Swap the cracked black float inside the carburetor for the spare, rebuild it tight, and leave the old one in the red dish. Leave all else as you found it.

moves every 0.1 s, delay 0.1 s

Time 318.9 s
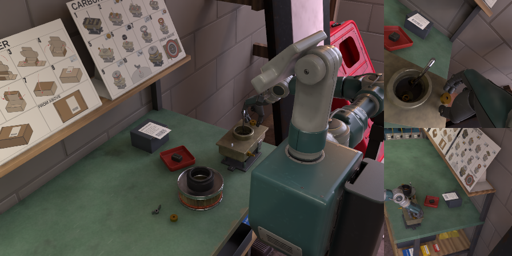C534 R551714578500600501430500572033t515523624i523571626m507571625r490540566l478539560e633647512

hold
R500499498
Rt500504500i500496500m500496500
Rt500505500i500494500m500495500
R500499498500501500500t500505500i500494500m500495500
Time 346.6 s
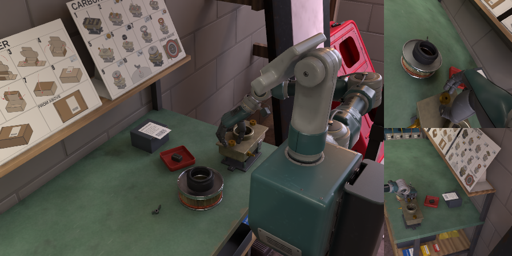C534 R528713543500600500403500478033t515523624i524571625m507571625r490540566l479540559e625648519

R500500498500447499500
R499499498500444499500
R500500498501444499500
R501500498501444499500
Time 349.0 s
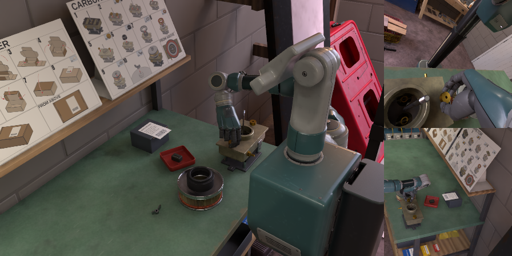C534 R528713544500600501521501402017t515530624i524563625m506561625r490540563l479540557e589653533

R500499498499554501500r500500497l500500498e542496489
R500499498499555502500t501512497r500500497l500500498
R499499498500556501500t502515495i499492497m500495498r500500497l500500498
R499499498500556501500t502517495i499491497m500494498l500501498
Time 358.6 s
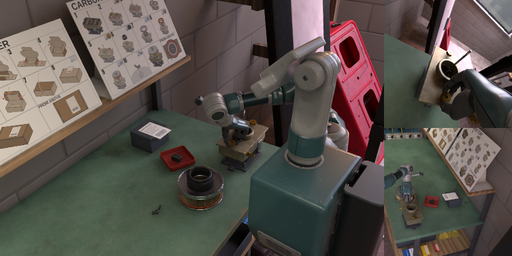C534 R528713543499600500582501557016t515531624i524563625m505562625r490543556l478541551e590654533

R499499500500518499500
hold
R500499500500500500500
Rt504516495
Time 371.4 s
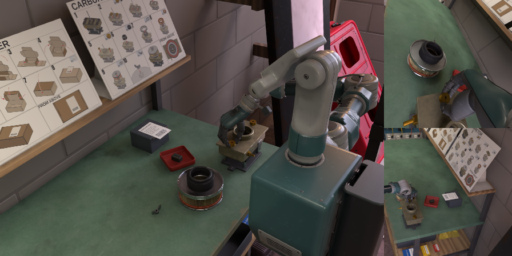C534 R528713543500600501402500481017t514529624i524562625m506560625r490541557l479540552e623650520

R498500498500536501500r500501499l500501499
R498500498500536501500
R498499497500535501500
R498500498500535500500t506519494r499502500
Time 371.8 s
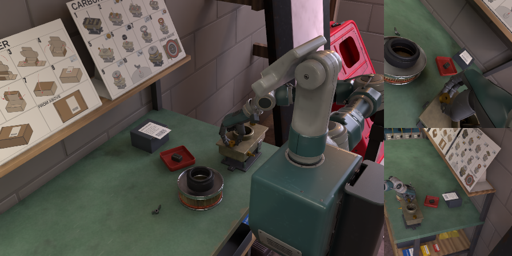C534 R528713543500600500406500535016t512529624i525561625m506560625r490541556l478541551e629649516

R498500498500537500500
R498500498500540500500
R497500498500544501500t508519494m499493497r500501499
R497500498500549501500e467508522
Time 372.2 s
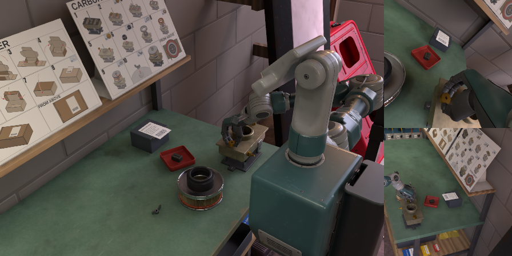C534 R528713543500600500441500580016t512530624i525561625m506560625r490543556l478541551e626650518

R497500498500554500500
R497499499499556500500
R497500499499556500500e447508521
R497500499499556499500
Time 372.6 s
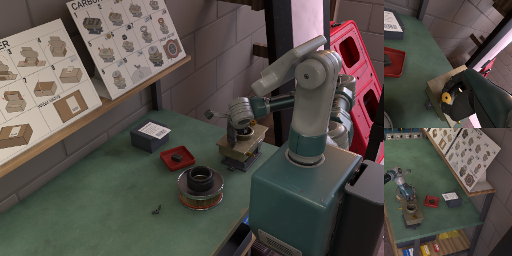C534 R528713544498600500516500599016t513530623i524561625m505560625r490543556l478541551e609654527

R497500499499556499500e451506512
R497500499499554499500e457492509
R498500499499552499500t508518495i497489497
R498499499500536499500e478482504
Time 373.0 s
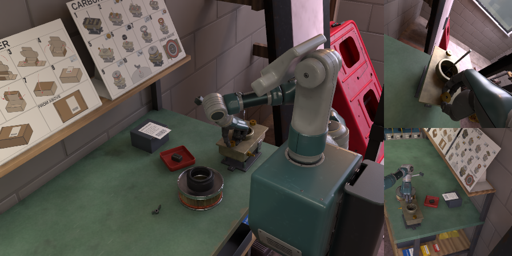C534 R528713543499600501583500556016t514531623i525562626m505561625r490543556l478541551e589654533

R498499500500516500500
Rt505516495i498486495
hold
hold
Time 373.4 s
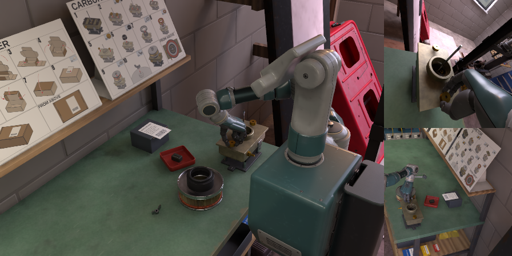C534 R528713543499600501594501534016t516531624i524563626m505561625r490543556l478541551e584650534

R498499500500488499500t503512496i498491497m501494498
R498499500500475499500t501503499i499498499m500498499
R498499500501462500500t500499500i500501500m500501500
R497499501501451500500t500499500i500501500m500501500
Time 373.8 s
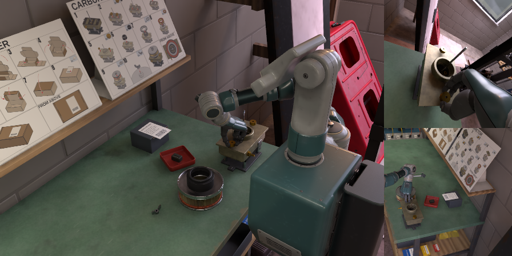C534 R528713543499600500583500556017t516530624i524564626m505562625r490543556l478541551e586649533

R497498500502446499500t500498500i500502500m500502500
R498499499502445499500t500498500i500503500m500501500
R499499498502446499500t500494500i500507500m500505499r500499502l500499501
R501499498502446499500i499506500m501506499r500498504l500499504
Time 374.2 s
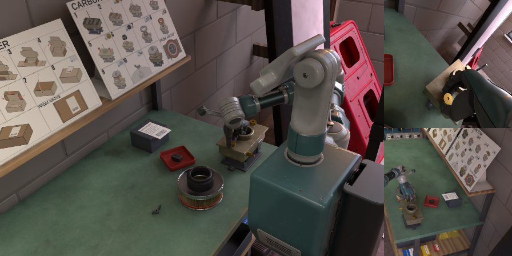C534 R527713544499600500518500598023t516528624i525567626m505565626r490543556l478541551e601649530

R502499498501446499500i499503500r500496505l501498504
R502499499501447499500r500498506l501499505
R501499499501452500500r500500504l500500502
R501499499501457500500m501500501r500501503l500500502e526504482
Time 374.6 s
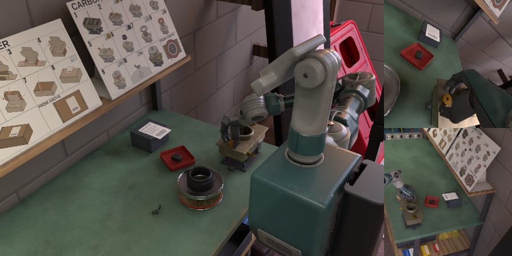C534 R527713543500600500443500582033t515523624i524571626m506571625r490540562l479539556e621649521

R501500500501460500500r500500502l500500502
R500500500500462500500r500500502
R500499500500464500500r500500502l500500502
R500499500500471500500
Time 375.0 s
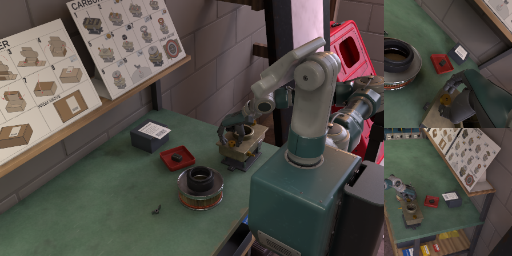C534 R527713543500600501407500536033t515523624i524571626m507571626r490540565l478539558e629650516

R500499499500485500500l501500501
hold
hold
Rt500501501i500496500m500497500
Rt500504501i500493500m500494500
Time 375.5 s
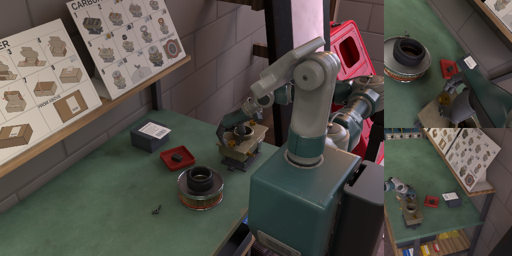C534 R527713543500600501401500517033t515523624i524571626m507571626r490541566l479539559e628650516

R500500499500501500500
Rt499506500i500493500m500494500
Rt499501499i500493499m500494499
R499499498501501500500i500493499m500494499
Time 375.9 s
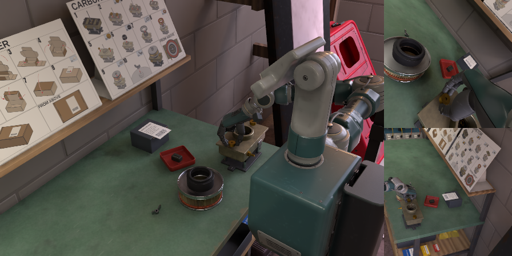C534 R527713543500600500402500517024t516525625i524564626m507565626r490541566l479539559e628650516

R499499498501502500500i500496500m500494500
R500499498500504500500i500499500
R501499499500511501500t501507499i499498499m500499499
R501500499500519501500t501515497i499495498m499496497r500500497l500500498
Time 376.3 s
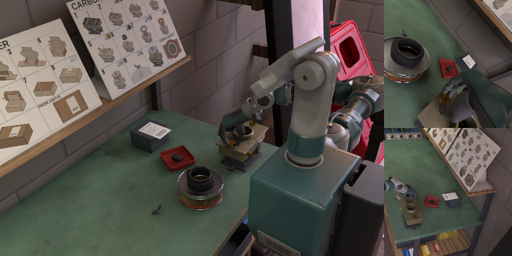C534 R527713543500600501402500521020t515524624i524559626m507559626r490541566l479539559e628650516

R501500498499527500500t502517496i499494497m499495496
R500500498499533500500i499493498m499494497r500500497l501500497
R499500498500537500500i498492497m500491496r500500497
R499500498500543501500t503516496i498491497m500490496r500500497l501500498
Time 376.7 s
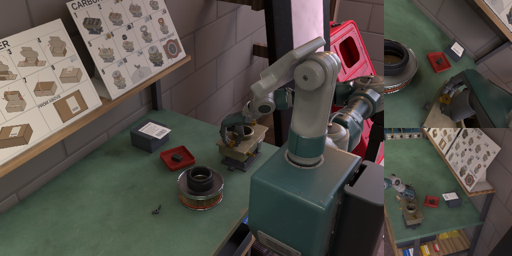C534 R528714543500600500417500555017t514527624i524559625m506561625r490540563l479539557e628650516

R499500498499547501500t503519495i498489497m500489496r500500497l500500498
R499500498499550501500t503520494r500500497l500500498
R499500497499553500500i498490496m499489495l500500498e454503525
R499500497499554500500t504520494r500501497l500501498
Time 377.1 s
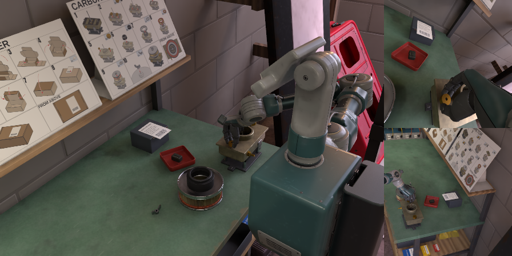C534 R528713544499600500471499596017t514527624i524557626m507560625r490540560l479540554e618651523

R499500497499554500500e449501520
R499500496499554500500t507520494i498491497m499488495l500501498
R499499496498554500500
R499500496498554500500r499501499l500501499e461500507
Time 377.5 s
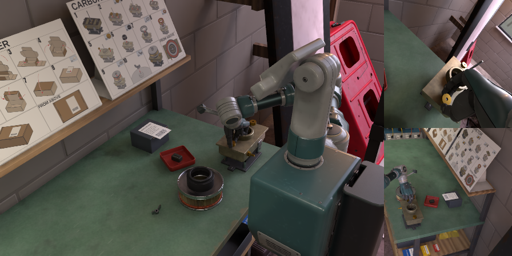C534 R528713544499600502549499587016t512528624i524557625m507561625r490541557l479541552e597652531

R499500496498551500500e467487506
R498500496498534500500e480487503
Rt509517495i497489496m499485493r500501499
hold
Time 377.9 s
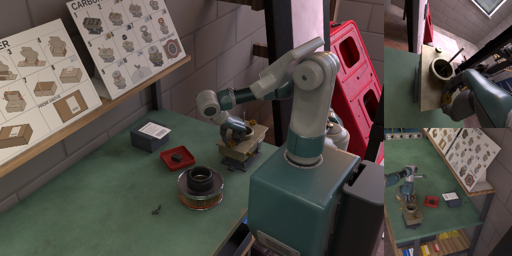C534 R528713544500600502593499537016t511530623i524558626m506563626r490542556l478542551e584650534

hold
Rt506510498i498494498m500491497
Rt500501500i500499500m500499500
Rt500499500i500501500m500501500
Rt500499500i500502500m500501500
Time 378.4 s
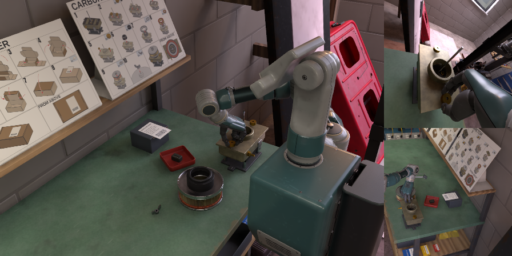C534 R528713544500600502594500535018t511528624i525559626m506564627r490543556l478542551e584649534

Rt500498500m500501500
R500500497t500497500i499502500m500501500
R500500497499500500500t501492500i500511499m500507498r500499502l500499501
Rt503487501i500519499m500513498r500498506l501498505
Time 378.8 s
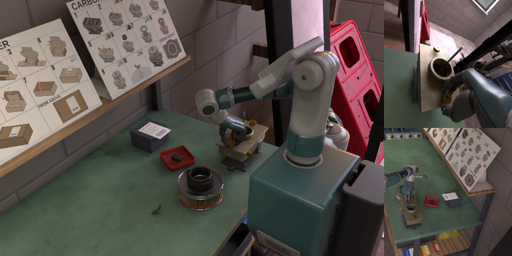C534 R528713544500600501594500535024t511526624i525562626m506567627r490543556l478542551e583649534

Rt503484501i498524498m500516499r500500505l500499504
Rt502483501i499518500m500516500r500499503l500499503
Rt501482500i499514500m500515500r500500502l500500502
Rt501482500i500513501m500516500r500500502
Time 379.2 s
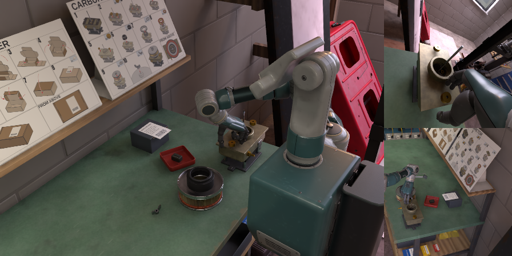C534 R528713544500600501594500535065t514507625i523587625m506586625r490541561l478540555e583649534

Rt501484498i500516500m500516500r500500502l501500502
Rt501490498i501517498m500513500r500500502
Ri502518494r500500502l500500502
Ri503514494r500500502
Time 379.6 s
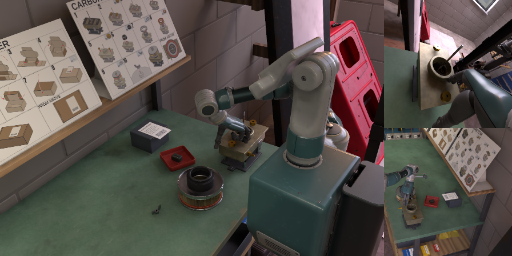C534 R528713543500600500594500535096t515489623i521601626m507605626r490541564l479540558e583649534

hold
Ri505511495r500499501l501499501
hold
Ri506512495
R501498501
Ri507512495
R501494501i508510495
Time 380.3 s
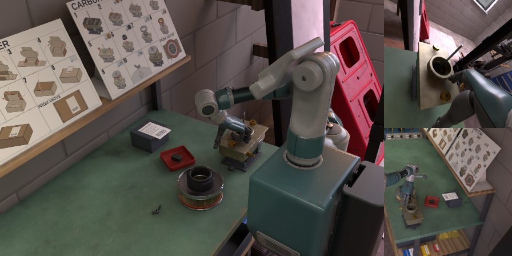C534 R528713543500600500594500534096t515488623i521606624m507606626r490540566l479539560e583650534

R501485501
R499476499501496501500i509509496e500467498
R496473495502489502500i509507497
R491477487502480504500i499495503
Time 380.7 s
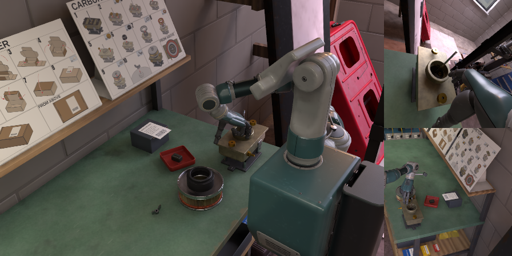C534 R527707544498600501593501538096t515488623i529616620m507606625r490540566l479539560e584643533

R487489480502470506500i495491504
R483497476502464507500i495492504
R482500476502462507500
R482499477502462508500i499500500e517499497
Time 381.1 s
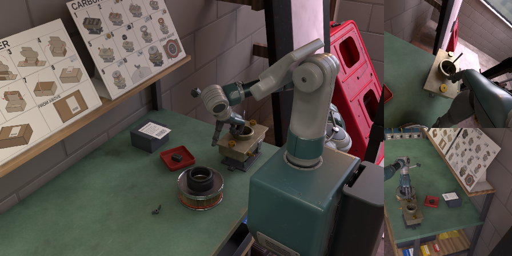C534 R521703535489599500566507575096t515488623i524606624m506606625r490540566l479539560e588640533

R482499477502462508500
R482499477502462508500
R482501477502462508500
R482500478502462509500
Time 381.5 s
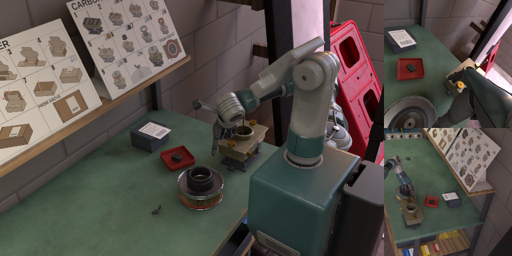C534 R512703525479598493513510599096t515488623i524606624m506606625r490540566l479539560e595640531

R482500478502462509500
R482500478502463509500
R481500478502463508500e520505493
R482504479502465508500e516503495
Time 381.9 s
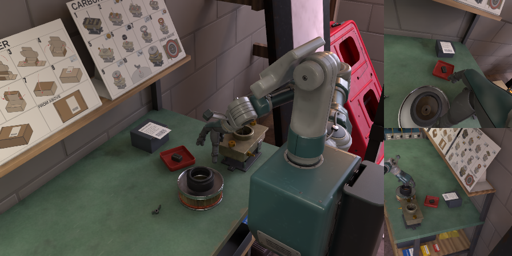C534 R504703515475595482456506590096t515488623i524606624m506607625r490540566l479539560e604645529

R484510482501469507500
R489517488500478505500
R495522494500490503500
R499519498
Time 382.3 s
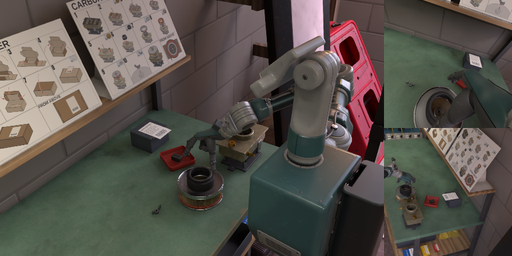C534 R498708509476593473424500565096t515488623i524606624m506606625r490540566l479539560e607646528

R501510498
hold
hold
R500500499
